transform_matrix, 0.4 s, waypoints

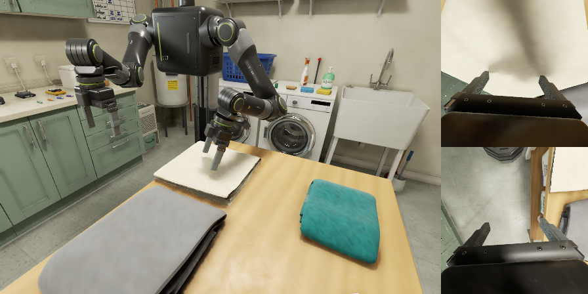R 594 65 172, 0 0 -100, 0 100 0, 110. L 410 332 51, 23 -24 -94, 71 70 0, 110. Camera 962 663 427, -78 -41 -46, -47 88 2
right matrix: -1.000 0.001 0.000 0.594 0.001 1.000 -0.001 0.065 0.000 -0.001 -1.000 0.172; gripper: 0.110
left matrix: -0.659 0.715 0.234 0.410 0.673 0.699 -0.239 0.332 -0.335 0.000 -0.942 0.051; gripper: 0.110

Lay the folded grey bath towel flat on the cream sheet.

right matrix: -1.000 0.001 -0.001 0.596 0.001 1.000 0.000 0.065 0.001 0.000 -1.000 0.171
left matrix: -0.663 0.708 0.244 0.436 0.664 0.706 -0.247 0.324 -0.347 -0.002 -0.938 0.042
